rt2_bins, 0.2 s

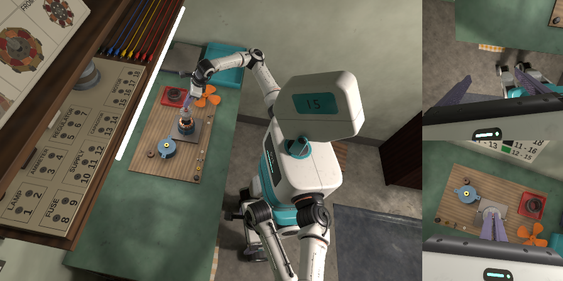R 468 -405 1083, 34 -3 -94, -11 -99 0, 6. L 273 240 1080, 0 0 -100, 0 -100 0, 128. Base. Camera 484 462 2103, -10 -53 -84, -99 9 6

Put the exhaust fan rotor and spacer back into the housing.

0 128 128 122 128 128 128 255 128 128 128 128 128 128 0 128 128 128
